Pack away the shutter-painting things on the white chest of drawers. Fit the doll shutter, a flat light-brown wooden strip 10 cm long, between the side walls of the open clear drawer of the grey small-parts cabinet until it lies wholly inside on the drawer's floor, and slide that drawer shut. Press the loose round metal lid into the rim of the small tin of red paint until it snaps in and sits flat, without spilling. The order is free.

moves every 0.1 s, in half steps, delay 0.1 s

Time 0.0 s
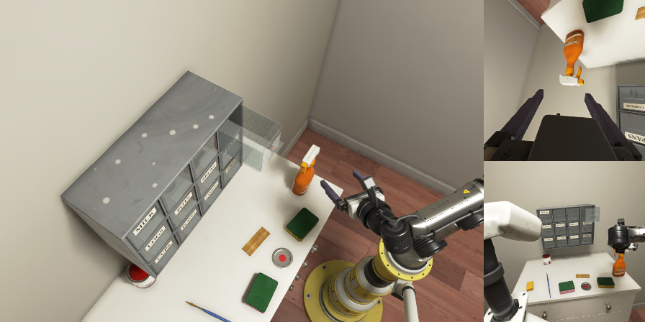C558 R562705364479553582405507471080e642664341

hold
R497504497497504503500
R494512494493508510500
R493520490487512515500
R490524487483516520500
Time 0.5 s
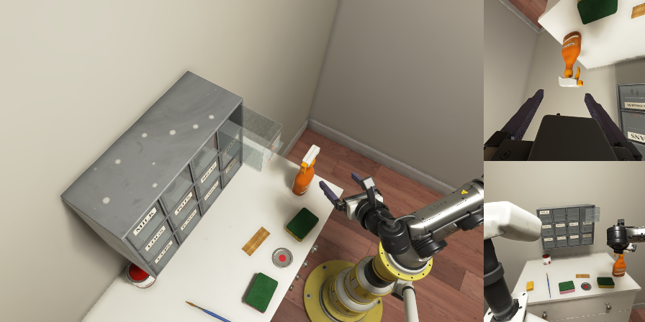C558 R561707363480555581403501475080e641664341

R489526486483518522500
R487528484481518524500
R487528484481518524500
R486528486480520522500
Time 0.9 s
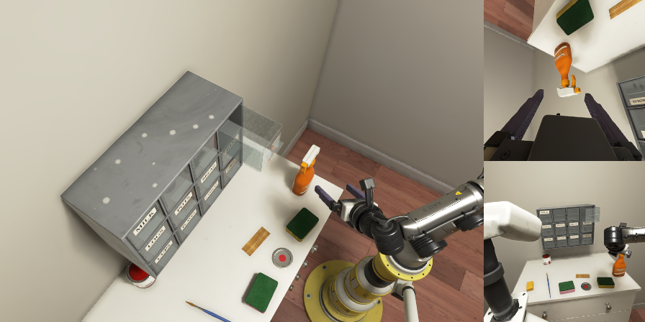C558 R559713359480563575402482489080e639664340

R485530484478520524500
R486530483480518525500
R487528484481518524500
R487526484480520522500
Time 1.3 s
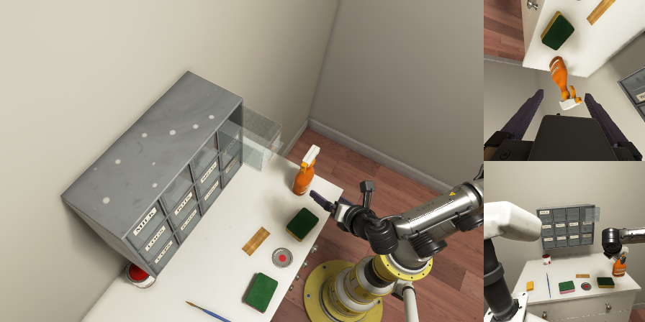C558 R556719356479570568407464507080e637664339

R486526483480520522500
R486528483481518524500
R485528484481518524500
R485528484481518524500
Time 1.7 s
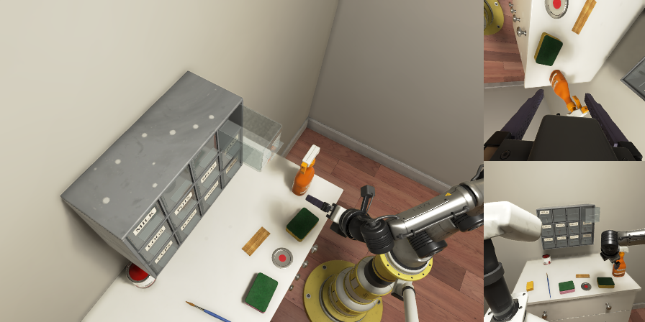C558 R553725352475575561417451527080e636664339

R485528484481518524500
R486526483478518524500
R486526483478520524500
R486526486481520524500
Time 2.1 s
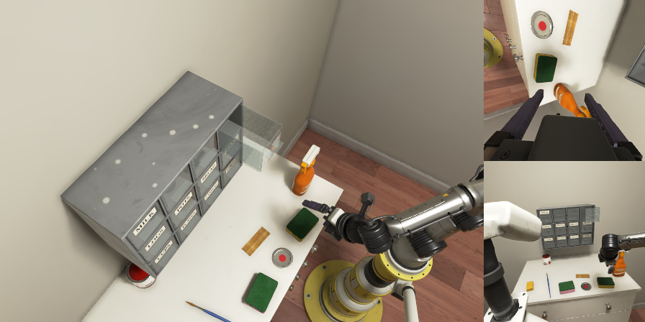C558 R550731349470579553432443546080e636665339

R486526486481518524500
R485526484480518522500
R485526484480518522500
R485526484481518524500
